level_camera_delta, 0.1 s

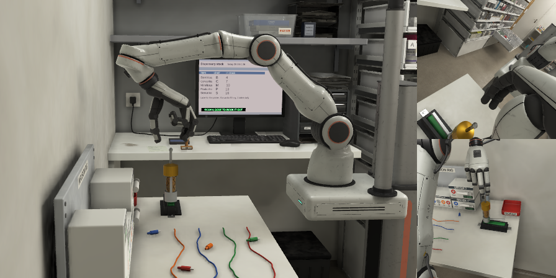R -120 315 1747, 0 100 3, 92 -1 40, 70, tips 21 21 176, 33 112 178, 9 112 178, -14 57 94, -31 55 85. Camera 1460, 0 18 98, 100 -1 0

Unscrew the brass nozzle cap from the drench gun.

R500521497498537500499t500500500i500499500m500500500r500500499l500500500
